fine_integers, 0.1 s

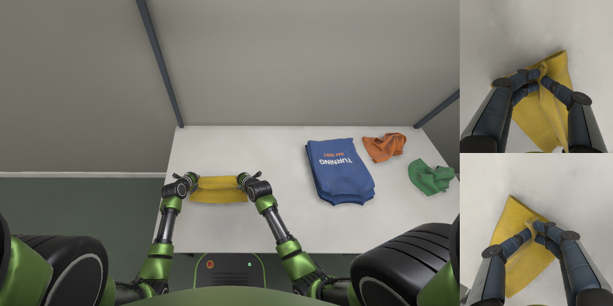R 469 -69 850, 22 0 -98, -77 -61 -17, 1, tips 0 -15 145, 12 3 147, -12 3 146. L 479 185 833, 21 0 -98, 86 -47 19, 0, tips 0 15 144, 12 -2 145, -12 -1 144. Base. Head 0 57. Camera 102 0 1740, 54 0 -84, 0 -100 0
46905,-6920,85006,-27168,13382,-2966,67,0,-1490,14486,1152,320,14663,-1152,254,14565,47902,18536,83334,25855,15609,2839,0,0,1482,14408,1151,-215,14546,-1152,-105,14398,0,0,0,6,10000

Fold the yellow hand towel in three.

46025,-6904,83551,-27284,13090,-2934,0,0,1379,12909,1151,-2017,13315,-1151,-1805,13367,47782,18608,83141,25899,15646,2784,0,0,-1164,12954,1152,1768,13422,-1151,1523,13496,-3,0,0,0,10001
